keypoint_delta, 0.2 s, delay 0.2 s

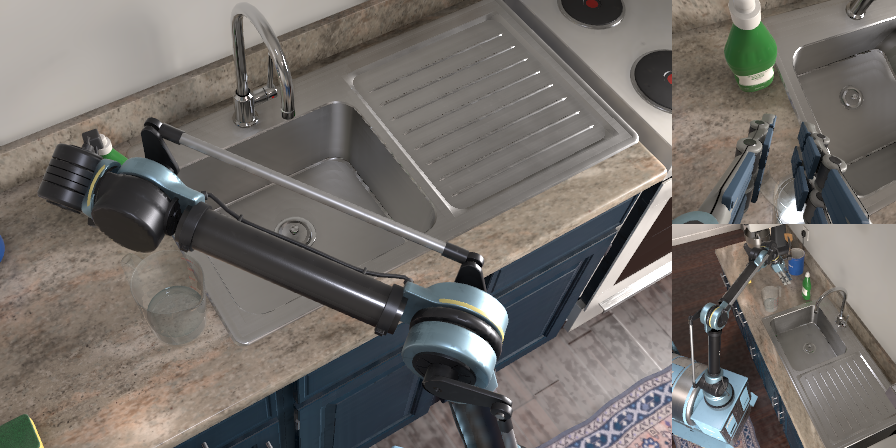R -310 1113 754, 5 90 43, 100 -3 -5, 26. Camera 2229, 2 84 55, 100 -3 0

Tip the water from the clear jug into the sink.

R425514425544482533540480509
